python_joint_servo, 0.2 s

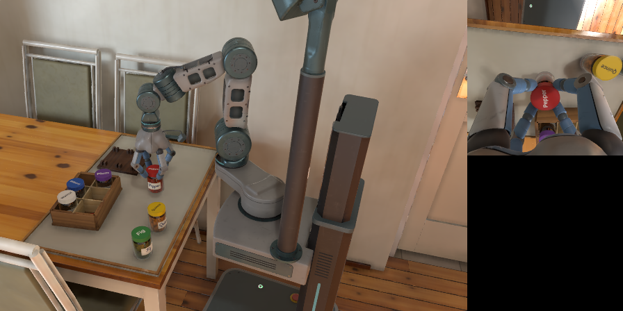R joints 31 -57 -10 132 0 57 -32, 429 27 134, 0 0 -100, 53 85 0, 47, tips 0 -33 156, 33 0 156, 0 33 157, -33 0 156. Torso joints 481. Base. Camera -197 1016 951, 28 -79 -55, -93 -36 4
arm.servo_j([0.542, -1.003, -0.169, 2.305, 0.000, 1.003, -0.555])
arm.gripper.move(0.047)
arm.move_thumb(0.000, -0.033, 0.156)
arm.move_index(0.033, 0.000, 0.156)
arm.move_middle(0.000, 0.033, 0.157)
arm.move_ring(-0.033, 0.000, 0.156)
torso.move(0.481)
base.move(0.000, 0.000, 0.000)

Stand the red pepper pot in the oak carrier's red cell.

arm.servo_j([0.455, -0.957, -0.102, 2.134, 0.000, 1.109, -0.514])
arm.gripper.move(0.032)
arm.move_thumb(0.000, -0.010, 0.145)
arm.move_index(-0.003, 0.000, 0.136)
arm.move_middle(0.000, -0.005, 0.135)
arm.move_ring(0.004, 0.000, 0.136)
